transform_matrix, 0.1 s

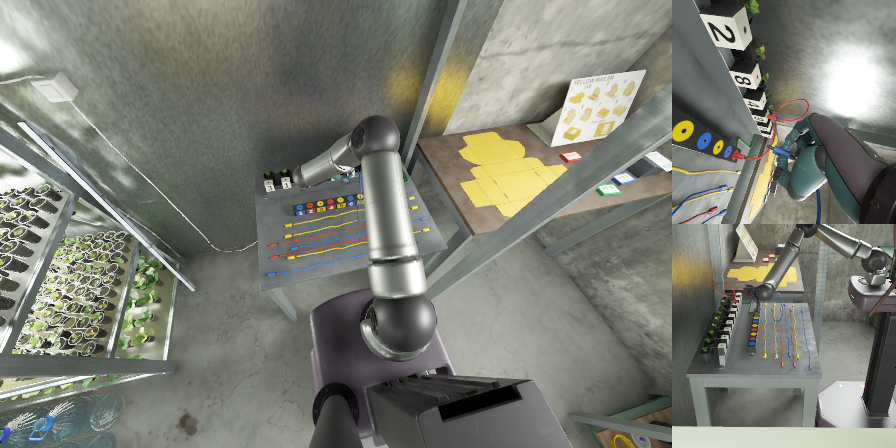R 637 -67 166, -18 -83 -53, 96 -26 7, 0, tips 19 36 106, 19 57 108, 7 45 63, -10 43 56, -22 42 51. Base. Head -12 58. Camera 11 139 854, 52 -11 -85, -21 -98 0
matrix: 0.188 0.965 -0.184 0.637 0.495 -0.255 -0.831 -0.067 -0.848 0.066 -0.525 0.166; gripper: 0.000; thumb: 0.019 0.036 0.106; index: 0.019 0.057 0.108; middle: 0.007 0.045 0.063; ring: -0.010 0.043 0.056; little: -0.022 0.042 0.051
base: 0.000 0.000 0.000
head: -0.217 1.013

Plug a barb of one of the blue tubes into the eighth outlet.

matrix: 0.034 0.999 -0.012 0.639 0.388 -0.024 -0.921 -0.119 -0.921 0.027 -0.389 0.137; thumb: 0.021 0.062 0.087; index: 0.025 0.031 0.087; ring: -0.010 0.044 0.055
